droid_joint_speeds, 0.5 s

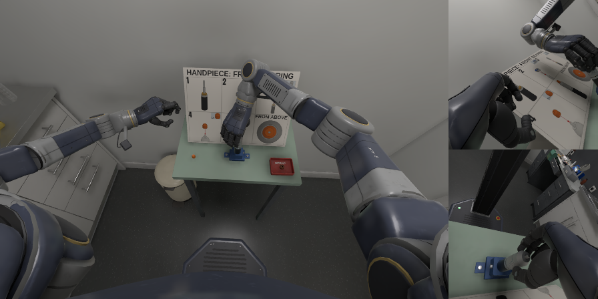R joints 2 70 -74 35 97 -102 -121, 499 -27 118, 0 1 -100, -90 44 0, 25, tips 15 26 124, 21 67 125, 4 66 125, -12 66 122, -28 68 109. L joints 62 71 -116 66 9 50 56, 560 204 161, 37 -61 -70, -37 60 -71, 16, tips 17 -25 107, 17 -69 108, 6 -44 74, -10 -40 66, -21 -39 60. Torso joints 696. Base. Head 3 58. Camera 104 7 692, 52 2 -85, 5 -100 0

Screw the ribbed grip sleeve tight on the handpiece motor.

[0.04, -0.02, 0.02, 0.04, 0.00, 0.04, 0.12, 0.91, 0.001, 0.012, -0.004, -0.002, -0.006, -0.001, 0.000, -0.003, -0.002, 0.000, -0.007, 0.000, 0.000, -0.007, 0.000, 0.00, 0.00, 0.00, -0.01, 0.00, 0.01, 0.00, 0.83, 0.000, 0.000, 0.000, 0.000, 0.000, 0.000, 0.000, 0.000, 0.000, 0.000, 0.000, 0.000, 0.000, 0.000, 0.000, 0.000, 0.000, 0.000, 0.000, 0.00, 0.00]
